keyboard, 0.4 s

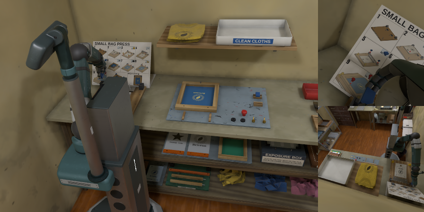R -453 894 1690, -19 97 12, 22 -7 97, 30, tips 15 24 124, 21 69 125, 5 70 126. Base. Camera 1004, -4 57 82, 100 7 0

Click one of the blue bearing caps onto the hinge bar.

> a1 f22 w4 k3 x15
